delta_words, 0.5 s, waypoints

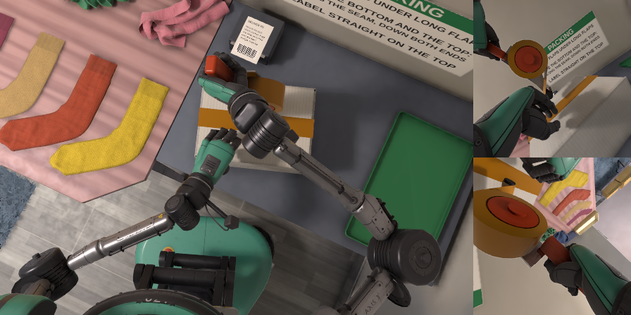R -20 797 303, 6 16 98, -78 62 -5, 0, tips 37 73 98, 16 37 86, 5 30 77, -8 25 74, -19 25 79. L -16 1031 150, 26 87 41, -38 49 -79, 12, tips 15 -33 125, 21 -60 125, 4 -60 125, -13 -61 122, -27 -63 109. Base. Camera 1199, -1 99 12, 100 1 0

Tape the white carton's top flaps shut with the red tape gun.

R right 72 up 7 near 9 tipaway 5 cw 15 tipleft 11t494512488i498500497m500501497r499501496l502499498 L left 1 tipaway 0 close 1t500500500i500500500m499500501r500499500l500500500 B500500500
